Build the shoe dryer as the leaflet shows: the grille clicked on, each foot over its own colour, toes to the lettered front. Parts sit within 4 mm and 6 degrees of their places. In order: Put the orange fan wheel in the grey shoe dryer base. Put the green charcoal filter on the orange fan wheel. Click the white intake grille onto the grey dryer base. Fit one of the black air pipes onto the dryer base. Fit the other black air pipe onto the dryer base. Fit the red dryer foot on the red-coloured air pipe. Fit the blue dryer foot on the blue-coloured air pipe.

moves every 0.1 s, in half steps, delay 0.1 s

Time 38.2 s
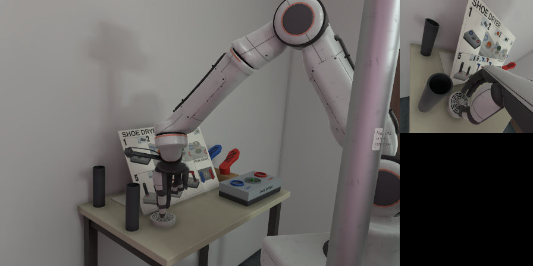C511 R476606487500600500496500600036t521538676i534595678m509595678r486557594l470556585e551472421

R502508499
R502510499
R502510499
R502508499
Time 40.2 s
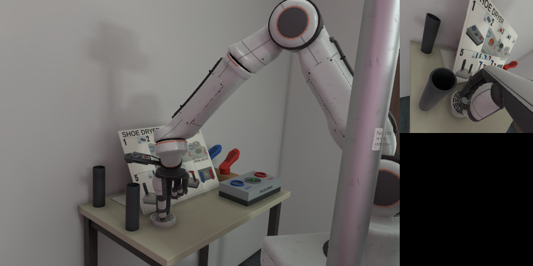C511 R476610486500600500496500600020t522545677i534586678m509586678r486557594l470556585e549473422

Rt500504500i500495500m500495500
Rt500499500i500495500m500499500
Ri500494500
Rt500504499i499498499m500497499
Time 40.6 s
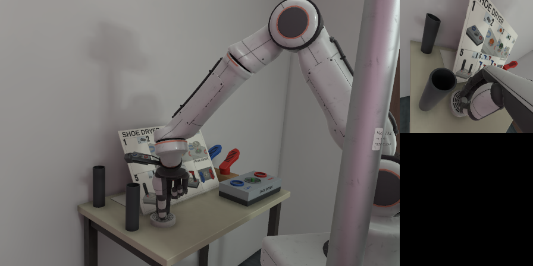C511 R476609486500600500496500600015t522546677i534581678m509583678r486557594l470556585e549473422

Rt501513497i499497498m500494498r500500497l500500497
Rt501519495i499496498m499492497r500500496l501500496
Rt501515496i499495498m499493497r500500496
Ri499494498r500500496l501501496
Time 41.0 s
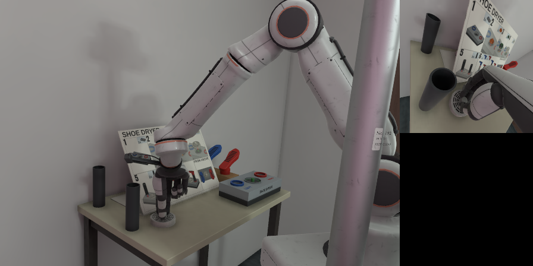C511 R476609486500600500496500600011t522548676i534580678m509582678r486557590l470556582e549473422

Rr500500496
Rt501514496r500500496l501501497
Rm500492497r500501496l500501497
hold
